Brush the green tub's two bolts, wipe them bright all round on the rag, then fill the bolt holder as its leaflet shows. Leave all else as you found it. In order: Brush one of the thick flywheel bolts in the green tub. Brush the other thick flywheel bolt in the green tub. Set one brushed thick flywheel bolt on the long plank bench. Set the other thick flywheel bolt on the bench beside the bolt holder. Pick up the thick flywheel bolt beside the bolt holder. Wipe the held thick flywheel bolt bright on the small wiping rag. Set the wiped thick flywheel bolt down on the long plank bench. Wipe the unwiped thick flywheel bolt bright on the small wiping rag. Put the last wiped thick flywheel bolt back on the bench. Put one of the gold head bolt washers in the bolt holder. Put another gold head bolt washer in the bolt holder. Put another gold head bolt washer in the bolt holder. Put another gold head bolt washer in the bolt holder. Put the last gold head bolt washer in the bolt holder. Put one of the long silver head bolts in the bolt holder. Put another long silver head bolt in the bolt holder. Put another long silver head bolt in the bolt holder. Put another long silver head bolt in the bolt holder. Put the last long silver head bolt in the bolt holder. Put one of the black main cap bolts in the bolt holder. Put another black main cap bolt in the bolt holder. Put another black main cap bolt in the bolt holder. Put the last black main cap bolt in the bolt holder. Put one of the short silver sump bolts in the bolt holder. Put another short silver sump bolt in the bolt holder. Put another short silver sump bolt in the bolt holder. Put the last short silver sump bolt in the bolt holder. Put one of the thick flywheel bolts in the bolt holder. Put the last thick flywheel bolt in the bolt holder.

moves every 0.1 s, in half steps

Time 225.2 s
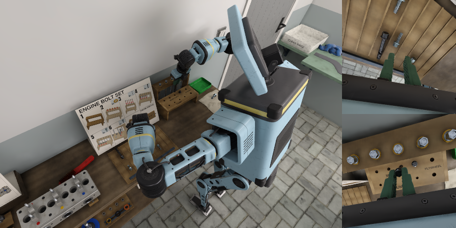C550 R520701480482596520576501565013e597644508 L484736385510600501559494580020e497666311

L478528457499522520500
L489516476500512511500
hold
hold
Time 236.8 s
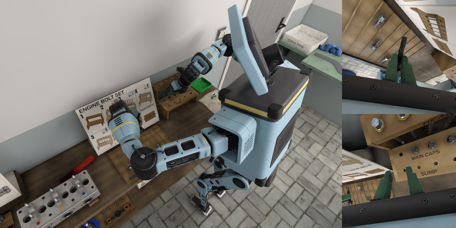C550 R514704455453587514575530559030e592644503 L475723405540590515522474594008e488669329

R504420413486508548500 L575454583503452461500e494506519
R495440421487506541500 L575452583503452461500e497504514
R483468436491506533500 L573454582503454463500
R477504461496504518500 L569458579504456464500
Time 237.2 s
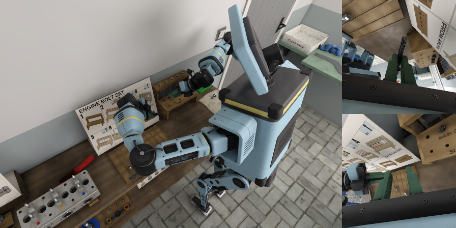C550 R513691438429570510564557552030e590641500 L492712424555576534481472594008e487670333

R476520486 L561460574505458466500
R485516499 L545470554504468475500
L527480533503480484500
L512490515
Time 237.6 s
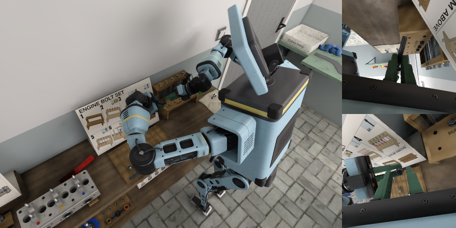C550 R509693437427568511562559551030e587644497 L502706436559565549454477586008e487671334

L504498505
R500502500
hold
R500502500
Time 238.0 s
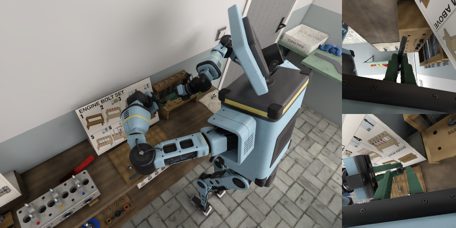C550 R509693437427568511562559551030e587644497 L502705437559564550453477585008e487671334

R493510498
R486520497
R483524495
R484520497
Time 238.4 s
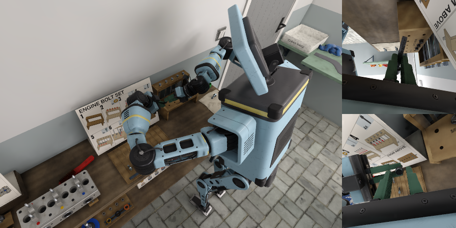C550 R507697436427568511562559551030e586647496 L502706436558564550453477585008e487671334

hold
hold
R500500500
R500500500500500500470
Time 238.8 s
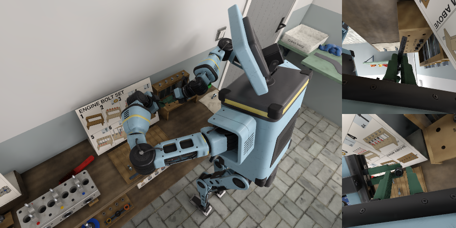C550 R506698436427568511562559551030e585648496 L502705436558564550453476585008e487671334

hold
hold
hold
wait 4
L500500500500500500517
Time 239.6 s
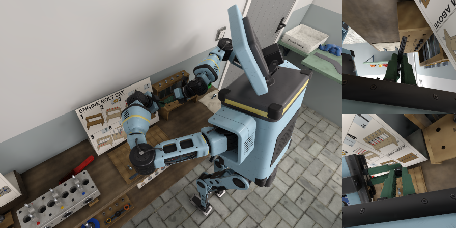C550 R506698436427568511562559551013e585648496 L502706436559564550453476585008e487671334

hold
hold
hold
L494494496
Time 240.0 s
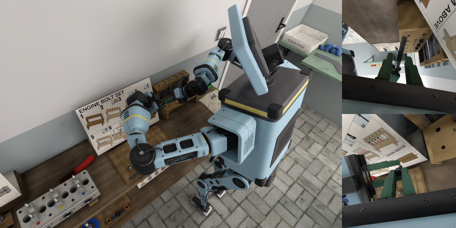C550 R506698436427568511562559551013e585648496 L502705436558564550453476585025e487671334

L484484487
R500500506501500496500 L483490470499510509493
R497502516503498490500 L490514448497526522500
R496502536505496479500 L496536436497540533500
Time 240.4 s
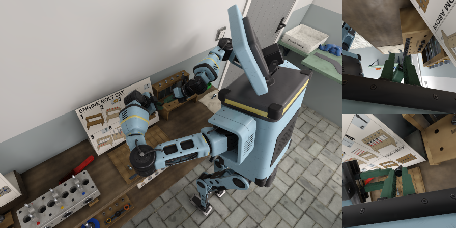C550 R506699438430570511564556552013e586647496 L499705430557569544463474589018e488670331

R495502557510494464500 L503552433497548537500
R494500572513492453500 L508560433497550539500e506492481
R493500579513492448500 L508562433497550539500
R495498579514490450500 L506560436497550539500
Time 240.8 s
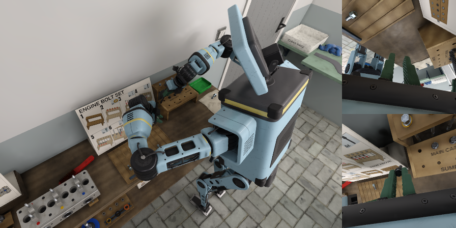C550 R504699452455588515575528560013e586643496 L500717415547585523506471595018e489669327

R495498574514490452500 L506560436495550540500
R498504558512492462500 L506558436495550540500
R499516532506496476500e488504479 L504558437497550539500
R501518515 L503556439497548539500
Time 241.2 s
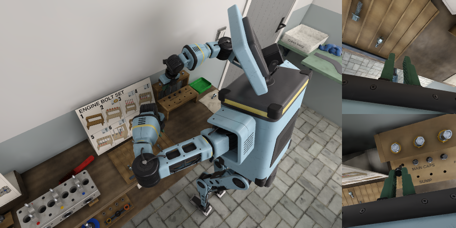C550 R504701465481596520576502565013e583644490 L502730401525597506549482585018e492669321

L505552443497546539500
R501500502500500500500 L504542452497540533500
L503530467497528522500
L500518483498516513500
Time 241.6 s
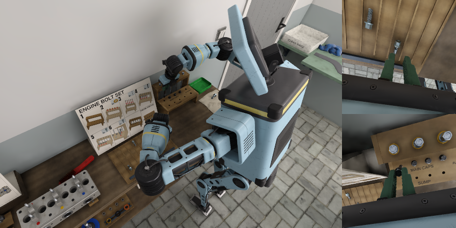C550 R504701465481596520576501565013e583644490 L502739391502600500575498567018e495669315

L500508494
L499502498
hold
hold
R502512495 L496508501
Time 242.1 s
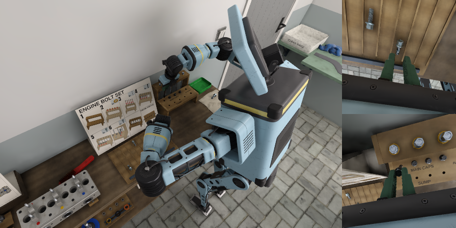C550 R504702465481596520576501565013e583644490 L502741390499600500576501565018e495669315

R504524492 L492518503
R502528495 L492526503
R502526499 L492528503
R499522503 L496526501502500499500
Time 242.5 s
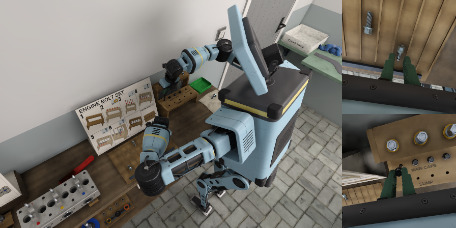C550 R504707464481596520576501565013e582647491 L501746390500600500576501565018e495671316

R498518505 L500518500
R499512503 L500508500500500500500
R500508500
R500504500
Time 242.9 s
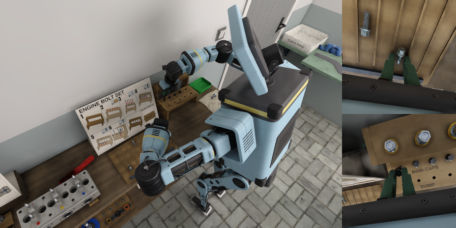C550 R504710465481596520576501565013e582649491 L501748390500600500576500565018e495672316

hold
hold
R500516500 L500500500500500500481
R500534500
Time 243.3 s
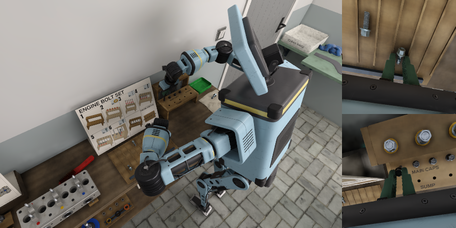C550 R504711465481596520576501565013e582650491 L501748390500600500576500565009e495672316

R500552500e495524498
R499560498e497528497
R499550498e497526497
R500534500e497516497 L500498500
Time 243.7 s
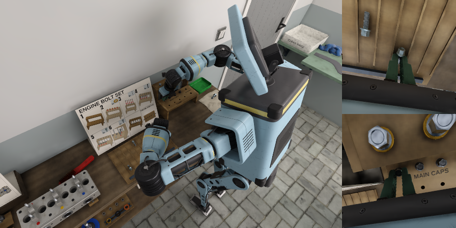C550 R504723465481596520576501565013e581655490 L501748390500600500576500565006e495672316

R500516500 L500484500
R500504500500500500513 L499466504502502499500
L503446520508510499500
R500500500 L509434542519522499500
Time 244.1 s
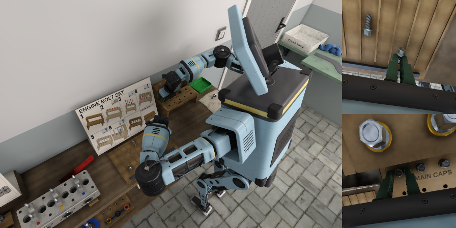C550 R504725465481596520576501565026e581656490 L501741392500600503578498562006e495670315

R500486500498500501500 L513436565530534500500
R501470497496498499504 L518446583537544497500e493488509
R507454489482488498500 L520450591542548498500
R511444477468478499500 L520450591544548497500
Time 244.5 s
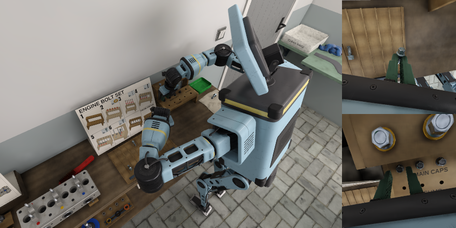C550 R505719463481597513573505568030e582654492 L504728409506596528593484533006e493667317

R515446471458472501500 L522452590544548497500
R516448469451468499500 L522450588542546498500
R518450468449466500500 L521450586542546498500
R518450468451466499500 L521452580540542498500
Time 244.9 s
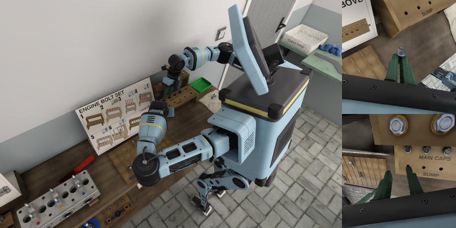C550 R508707457483595475556530577030e589657501 L509717428523583551597478491006e491669324

R518448468451466499500 L515464558530532500500
R520452467451468499500 L509476535519520499500
R518474462460474500500 L504490516510510498500
R512498457472480500500 L502498506
